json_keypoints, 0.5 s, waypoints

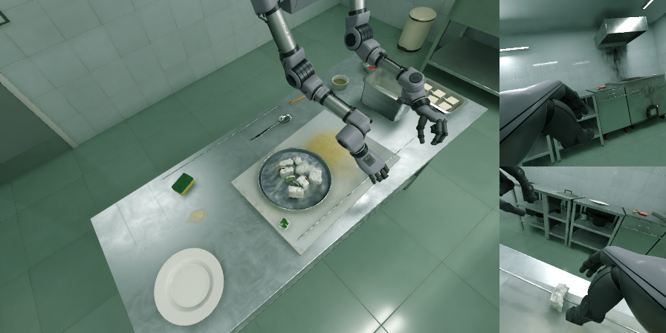R 593 -117 117, -1 38 -92, 100 2 0, 69, tips 15 5 125, 24 89 126, 5 89 125, -15 89 122, -37 89 109. L 665 61 211, 50 -52 -69, -82 -3 -57, 26, tips 15 -26 124, 22 -68 125, 5 -67 125, -11 -40 66, -27 -38 60. Base. Camera 811 -794 1061, -49 25 -83, 59 80 -11
{"right": {"points": [594.2, -162.8, 228.2, 548.5, -117.7, 117.5, 637.2, -115.7, 117.3], "thumb": [15.2, 5.1, 124.6], "index": [24.3, 88.7, 125.6], "middle": [5.0, 89.0, 125.3], "ring": [-14.5, 88.9, 121.8], "little": [-36.8, 88.6, 109.2]}, "left": {"points": [604.4, 124.1, 293.2, 645.8, 60.5, 197.4, 683.5, 61.9, 223.8], "thumb": [15.3, -26.5, 124.5], "index": [22.3, -67.7, 124.8], "middle": [5.0, -67.3, 125.4], "ring": [-11.3, -39.8, 66.0], "little": [-27.1, -37.8, 59.9]}, "base": [0.0, 0.0, 0.000]}

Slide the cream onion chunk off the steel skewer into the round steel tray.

{"right": {"points": [593.0, -154.9, 213.3, 547.8, -109.9, 102.4, 636.7, -108.3, 102.4], "thumb": [15.3, 4.8, 124.6], "index": [24.4, 88.6, 125.8], "middle": [5.0, 89.4, 125.3], "ring": [-14.7, 88.7, 121.8], "little": [-37.2, 88.5, 109.6]}, "left": {"points": [580.9, 166.5, 261.9, 578.7, 104.1, 156.9, 623.8, 104.7, 165.6], "middle": [5.0, -67.2, 125.4], "ring": [-11.2, -40.5, 66.5], "little": [-27.1, -37.8, 60.0]}, "base": [0.1, 0.2, 0.000]}
